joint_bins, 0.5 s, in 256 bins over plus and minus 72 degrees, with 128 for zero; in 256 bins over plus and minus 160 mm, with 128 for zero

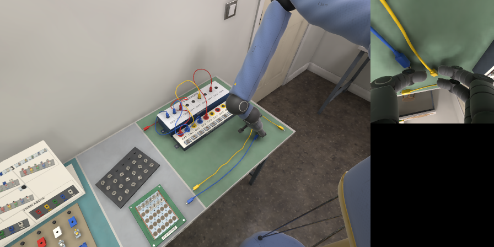R joints 80 67 -137 120 -76 -35 -159, 295 -614 18, -25 -47 -85, 68 -71 19, 21, tips 0 -23 158, 15 21 160, -15 21 160. Torso joints 883. Base. Camera 494 119 921, 15 -60 -79, -98 -20 -4

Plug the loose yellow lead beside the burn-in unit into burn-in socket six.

127 129 129 127 129 127 127 35 128 128 128 128 128 128 128 128 128 128 128 128 128
